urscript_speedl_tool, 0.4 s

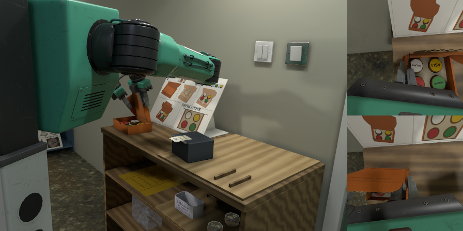R -122 277 1324, 25 94 23, 72 -2 -69, 14. L -215 317 1442, 51 81 28, 42 5 -91, 2. Base. Camera 1216, 1 24 97, 100 -3 0

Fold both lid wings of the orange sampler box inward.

speedl(in_tool([-0.025, -0.011, 0.005, -0.06, 0.25, 0.36]), a=5) # right
rq_move(223) # right
speedl(in_tool([-0.017, 0.020, 0.002, 0.29, 0.25, -0.52]), a=5) # left
rq_move(244) # left
set_base([0.000, 0.000, 0.000])
